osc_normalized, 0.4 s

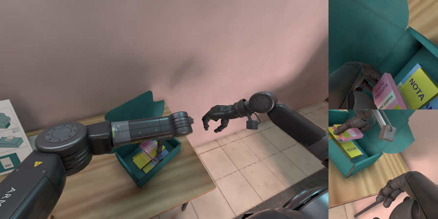R 372 -364 137, 6 6 -100, 72 69 8, 24, tips 15 27 124, 24 67 126, 6 66 125, -10 40 66, -21 39 59. L 407 -90 86, -14 31 -94, -92 -40 1, 85, tips 16 4 125, 21 -96 125, 4 -96 125, -13 -90 121, -28 -91 109. Base. Camera 77 -33 613, 69 -25 -68, -34 -94 0

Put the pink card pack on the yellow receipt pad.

[0.002, 0.002, 0.000, 0.000, 0.000, 0.000, 0.50, 0.000, 0.000, 0.000, 0.000, 0.000, 0.000, 0.000, 0.000, 0.000, 0.000, 0.000, 0.000, 0.000, 0.000, 0.000, 0.004, -0.001, -0.206, 0.000, 0.000, 0.000, -0.46, 0.000, 0.000, 0.000, 0.000, 0.000, 0.000, 0.000, 0.000, 0.000, 0.000, 0.000, 0.000, 0.000, 0.000, 0.000, 0.000, 0.000, 0.000]
